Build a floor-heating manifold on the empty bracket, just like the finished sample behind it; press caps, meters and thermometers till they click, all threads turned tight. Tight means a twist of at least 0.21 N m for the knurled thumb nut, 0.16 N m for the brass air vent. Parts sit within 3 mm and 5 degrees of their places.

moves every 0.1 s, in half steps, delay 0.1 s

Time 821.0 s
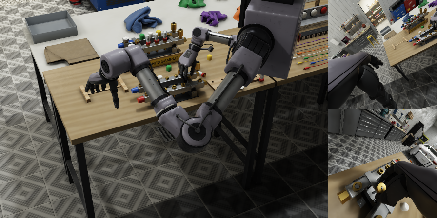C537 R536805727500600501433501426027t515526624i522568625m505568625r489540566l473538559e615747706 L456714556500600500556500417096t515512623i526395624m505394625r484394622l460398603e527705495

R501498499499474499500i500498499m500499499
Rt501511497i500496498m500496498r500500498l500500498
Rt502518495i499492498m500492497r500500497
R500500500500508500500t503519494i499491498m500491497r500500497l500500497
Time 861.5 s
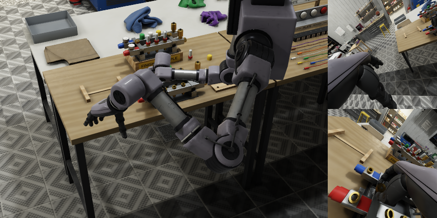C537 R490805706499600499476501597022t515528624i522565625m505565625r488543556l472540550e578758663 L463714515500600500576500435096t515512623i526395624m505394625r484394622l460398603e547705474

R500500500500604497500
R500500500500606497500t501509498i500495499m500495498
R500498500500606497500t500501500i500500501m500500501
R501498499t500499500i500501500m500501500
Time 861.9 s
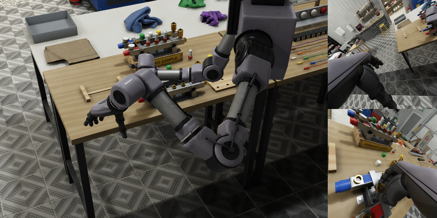C537 R490805707498600500541501591022t515528624i522565625m505565625r488543556l472540550e559753661 L463714515500600500576500435096t515512623i526395624m505394625r484394622l460398603e547705474

R501500499500480497500
R503502497500418497500t500499500i500501499m500500499
R503500497500398497500t500499500i500501500m500501500
R500498500500396500500t500495500i500505500m500505500
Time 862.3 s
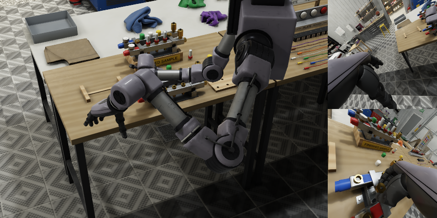C537 R490805706500600500532500595027t515526624i522568625m505567625r488543556l472540550e559753661 L463714515500600500576500435096t515512623i526395624m505394625r484394622l460398603e547705474

R500500500500396500500i501506500m500507500r500498504l500499504
R501500499500394500500i500504500m500504499r500499505
R501500499501396501500m500501500r500499505l500499504
R501498501501394501500r500499505l500499504
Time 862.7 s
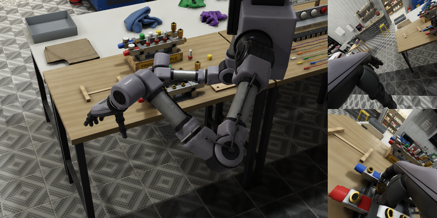C537 R490805706501600500459501591037t515521624i523573625m505573625r488542560l472540554e577758662 L463714515500600500576500435096t515512623i526395624m505394625r484394622l460398603e547705474

R501500501499394501500r500499505l500499504
R500498503499394501500r500499504l500499504
R501498501499394501500l500499502
R501500501499396501500
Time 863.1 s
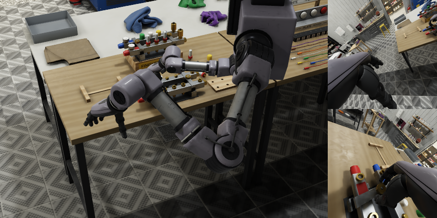C537 R490805706501600500411501545037t515521624i523573625m505573625r489541565l473538558e590757675 L463714515500600500576500435096t515512623i526395624m505394625r484394622l460398603e547705474

R500500500499394501500
R501498501499396501500
R500498503499396499500
R500498503499394499500t500502501i500498501m500496500
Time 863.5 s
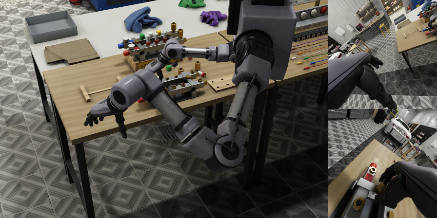C537 R490805706500600501404500472037t515521624i523573625m505573625r489540566l473538559e591750695 L463714515500600500576500435096t515512623i526395624m505394625r484394622l460398603e547705474

R499498501497394500500t500506501i499494501m500495500
R500498503497394500500t500504500i500495500m500495500
R499498501499394499500t500505500i499494500m500495500
R497496500499418499500t500503499i500497499m500499499
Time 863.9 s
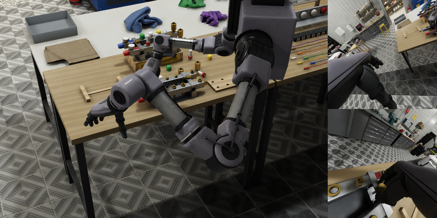C537 R491806706500600501449501414028t515525625i522568626m505568625r489540566l473538559e575745703 L463714515500600500576500435096t515512623i526395624m505394625r484394622l460398603e547705474

R499496499497456497500t501510498i500495499m500496498r500500499l500500499
Rt501517495i499492497m500494497r500500497l500500497
R500498500499498499500t502520494i499490497m500492497
Rr500500497l500500498
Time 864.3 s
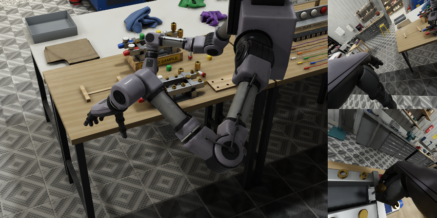C537 R490805707500600500484500401024t515527624i522565625m505565624r489540565l473538558e563744700 L463714515500600500576500435096t515512623i526395624m505394625r484394622l460398603e547705474

Rt502519494r500500497l500500498
R500500497500522500500m500492497l500500498
R500500497500562500500r500500497l500500498
R500500497500592500500
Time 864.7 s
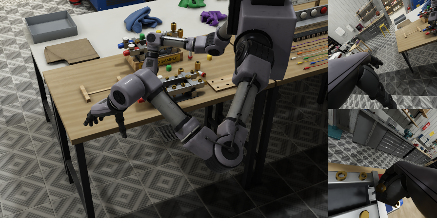C537 R490805706500600500473500404022t515527624i522565625m505565624r489540560l473538555e565744701 L463714515500600500576500435096t515512623i526395624m505394625r484394622l460398603e547705474

R499500499500604500500r500501497l500501498
R499498499501608501500
R499498499500604503500
R499500499500604503500t503519494r500501499l500501498
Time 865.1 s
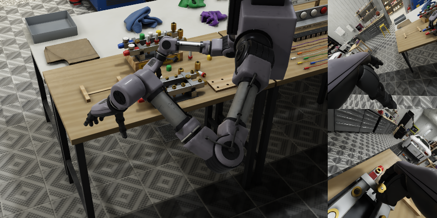C537 R490805706501600500415501447022t514528624i522565625m505565624r488541557l473539553e584747701 L463714515500600500576500435096t515512623i526395624m505394625r484394622l460398603e547705474

R499498499501604501500
R499498499501604501500
R499498499501604501500
R500498500503606500500
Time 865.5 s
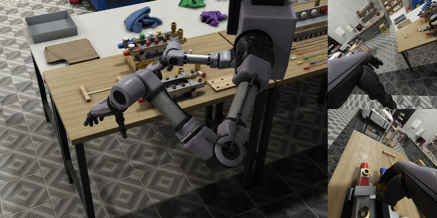C537 R490805706500600499402501519022t515528624i522565625m505565624r488542556l472539551e593754687 L463714515500600500576500435096t515512623i526395624m505394625r484394622l460398603e547705474

R500500500503606500500
R500500500503604500500
R500498500501606499500
R499498501501604499500
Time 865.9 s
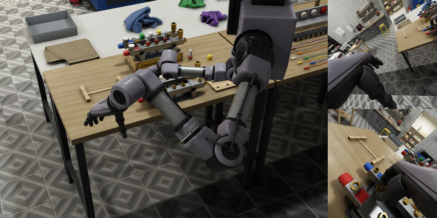C537 R490805706499600499442501582022t515528624i522566625m505565624r488542556l472539551e586758668 L463714515500600500576500435096t515512623i526395624m505394625r484394622l460398603e547705474

R500498500503604497500
R500498500503606497500
R500498500501604499500
R500498500500606497500t501509498i500495499m500496499
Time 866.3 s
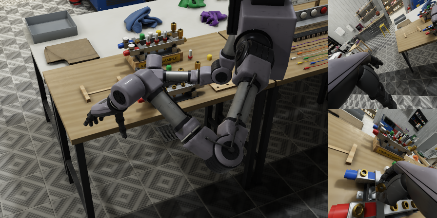C537 R490805706499600500514501599022t515528624i522566625m505565624r488542556l472539551e568756660 L463714515500600500576500435096t515512623i526395624m505394625r484394622l460398603e547705474

R501498501500604497500t500501500i500500501m500499500
R500498500500560497500t500499500i500501500m500501500
R501498499500480497500
R503500497499420499500t500500499i500501499m500500499
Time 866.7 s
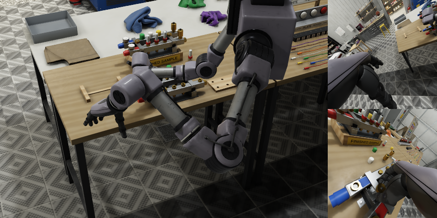C537 R489805707499600500562500579026t515527624i522567626m505567625r488542556l472539551e552750663 L463714515500600500576500435096t515512623i526395624m505394625r484394622l460398603e547705474

R501500499500398500500t500499500m500501500
R500500500501394501500t500495500i500505500m500505500
R500500500501396501500t500495500i500505500m500506500r500499504l500499504
R503500500501394501500t500496500m500504500r500498506l500499505
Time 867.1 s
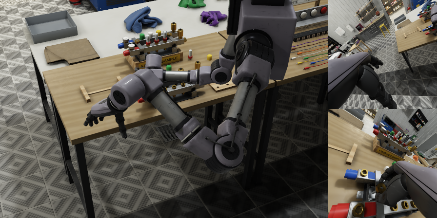C537 R490805706500600499495501600032t515524624i523571625m505570625r488542557l472539551e568756660 L463714515500600500576500435096t515512623i526395624m505394625r484394622l460398603e547705474

R501500501501394501500i500501500r500498506l500499505
R501498501501396501500r500499505l500499505
R501498501499396501500
R501498501499394501500r500500502
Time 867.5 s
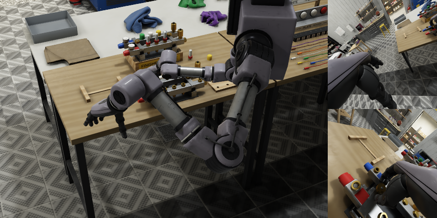C537 R490805706501600500428500569037t515521624i523573625m505573625r489540564l473538558e585758667 L463714515500600500576500435096t515512623i526395624m505394625r484394622l460398603e547705474

R501498501499394501500
R500498500499394501500r500500501
R501498501499394501500
R500500503499396501500
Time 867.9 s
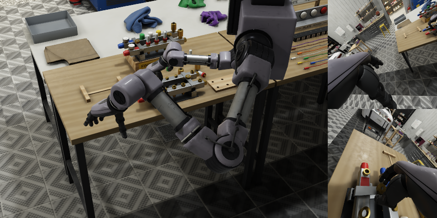C537 R490805706501600501400501500037t515521624i523573625m505573625r489540566l473538559e593754685 L463714515500600500576500435096t515512623i526395624m505394625r484394622l460398603e547705474

R500500503497396500500
R499498501497394500500t500502500i500497500m500498500
R500496503497396500500t500506500i500496500m500494500
R500498503499394499500t500508501i500495500m500491501
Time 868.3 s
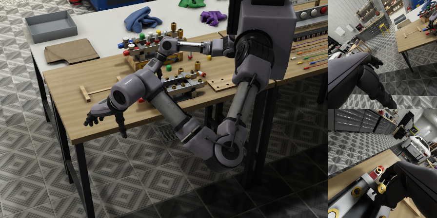C537 R490805706500600501427501431035t515522624i523571625m505572625r489540566l473538559e585747701 L463714515500600500576500435096t515512623i526395624m505394625r484394622l460398603e547705474

R500498503499396499500t500503500i500496500m500496500
R499496499499416499500i500496500m500499500
R499496499497458497500t500501500i500501500m500499500
Rt500510498i500498499m500495499r500500499l500500499
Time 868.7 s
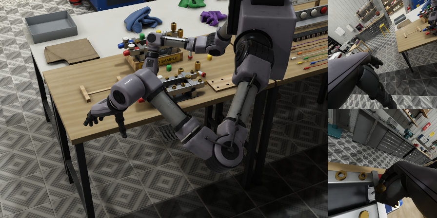C537 R490805706499600501482500402027t515525624i522566625m505566625r489540566l473538559e566744701 L463714515500600500576500435096t515512623i526395624m505394625r484394622l460398603e547705474

Rt501517496i500494498m500492497r500500497l500500497
R501500499500500500500t501512497i500496499m500495498
Rt501510498r500500497l500500498
Rt501512497m500495498r500500497l500500498
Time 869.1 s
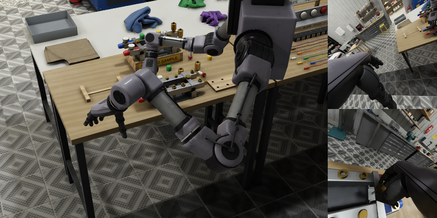C537 R490805706500600500484500401024t515527624i522566625m505565625r489540563l473538556e563743700 L463714515500600500576500435096t515512623i526395624m505394625r484394622l460398603e547705474

R499500499500522500500t502516496i500495499m500494498l500500498
R500502500500562500500t502518495i500494499m500493497r500500497l500500498
R501500499500594500500t502519494i499493498m500492497l500501498
R500500497500604500500t502520494m500491497r500501497l500501498
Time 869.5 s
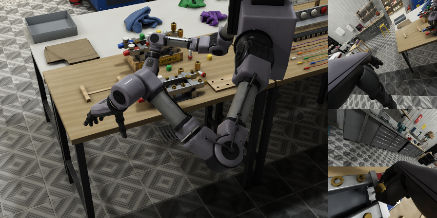C537 R490805707500600500466500406023t515527624i522566625m505565625r489540560l473538554e569744702 L463714515500600500576500435096t515512623i526395624m505394625r484394622l460398603e547705474

R500500497500606500500i499492498l500501498
R500500497500606503500r500501498
R500500497500606503500
R499500499501604501500t503519494r500501499l500501499
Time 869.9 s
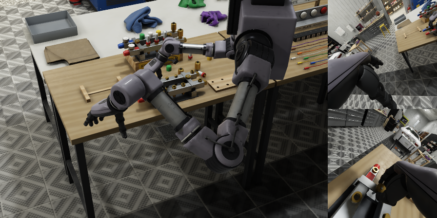C537 R490805706501600500407501464022t514528624i522566625m505565625r488541557l473539552e588748699 L463714515500600500576500435096t515512623i526395624m505394625r484394622l460398603e547705474

R499500499501604501500
R499500499501604501500
R499500499503606500500
R499500499503604500500
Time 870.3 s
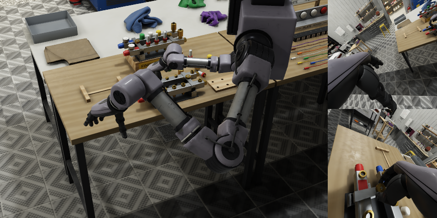C537 R490805706500600499407500538022t515528624i522566625m505565625r488542556l472540551e592755681 L463714515500600500576500435096t515512623i526395624m505394625r484394622l460398603e547705474

R499500499501604499500
R499500499501604499500
R497500500503606497500
R500500500503604497500
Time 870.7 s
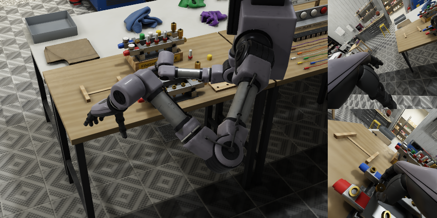C537 R490805706499600499459501591022t515528624i522566625m505565625r488542556l472540551e582758665 L463714515500600500576500435096t515512623i526395624m505394625r484394622l460398603e547705474

R500500500501604499500
R500500500501604499500
R500500500500604497500t501509498i500496499m500495498
R500498500500606497500t499500500i500499500m500500501
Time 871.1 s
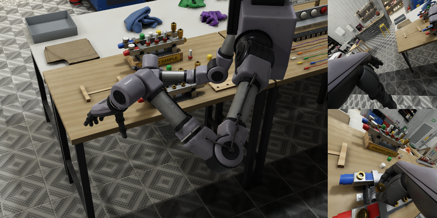C537 R490805706499600500532501595022t515528624i522566625m505565625r488542556l472540551e564755660 L463714515500600500576500435096t515512623i526395624m505394625r484394622l460398603e547705474

R500498500500562497500t500499500i500501500m500501500
R500500500500480497500
R501502499499420499500t501500500i500501500m500500499
R503500497500398500500t500499500i500501500m500500499
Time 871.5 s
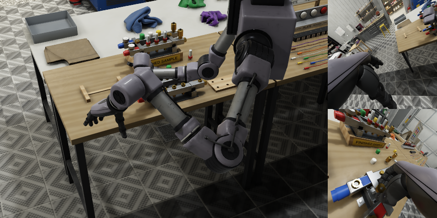C537 R490805706500600500548500588026t515526624i522568625m505567626r488542556l472540551e554751662 L463714515500600500576500435096t515512623i526395624m505394625r484394622l460398603e547705474

R500498500501396501500t500495500i500505500m500505500
R500500500501396501500t500495500i501506500m500507500r500499505l500499504
R501500501500394500500t500496500r500498506l501498505
R501498501500396500500i500501500m500502500r500498506l500498506
